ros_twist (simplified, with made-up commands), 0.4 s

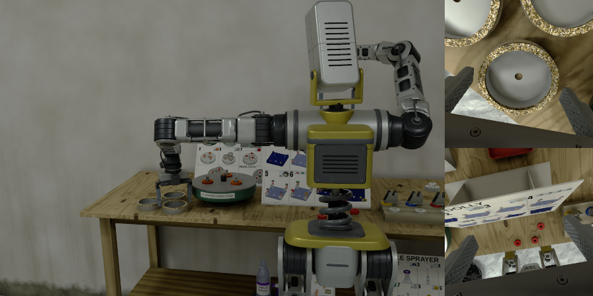R 478 -42 382, 1 0 -100, 0 -100 0, 110. L 275 587 38, 0 0 -100, 49 -87 0, 110. Base. Camera -1278 116 594, 96 17 -21, 17 -99 -3

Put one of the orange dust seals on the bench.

right_twist: {linear: {x: 0.000, y: 0.000, z: 0.000}, angular: {x: 0.00, y: 0.00, z: 0.00}}
right_gripper: {position: 0.110}
left_twist: {linear: {x: 0.017, y: -0.041, z: 0.169}, angular: {x: 0.00, y: -0.01, z: -0.26}}
left_gripper: {position: 0.070}
cmd_vel: {linear: {x: 0.000, y: 0.000}, angular: {z: 0.000}}
